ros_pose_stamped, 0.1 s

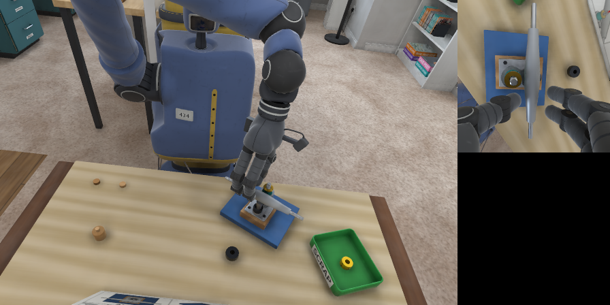R 577 154 122, 21 -10 -97, 80 -55 23, 35, tips 0 -30 176, 15 28 178, -15 28 178. Camera 1000 58 625, -72 6 -69, 0 100 8
pose: {position: {x: 0.5771, y: 0.1541, z: 0.1225}, orientation: {x: 0.878, y: 0.465, z: 0.068, w: 0.093}}
gripper: {position: 0.0353}
thumb: {thumb_x: 0.0000, thumb_y: -0.0297, thumb_z: 0.1761}
index: {index_x: 0.0152, index_y: 0.0282, index_z: 0.1779}
middle: {middle_x: -0.0152, middle_y: 0.0279, middle_z: 0.1780}

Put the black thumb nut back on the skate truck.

pose: {position: {x: 0.5802, y: 0.1535, z: 0.1476}, orientation: {x: 0.878, y: 0.465, z: 0.068, w: 0.093}}
gripper: {position: 0.0373}
thumb: {thumb_x: 0.0000, thumb_y: -0.0302, thumb_z: 0.1761}
index: {index_x: 0.0152, index_y: 0.0289, index_z: 0.1784}
middle: {middle_x: -0.0152, middle_y: 0.0292, middle_z: 0.1786}
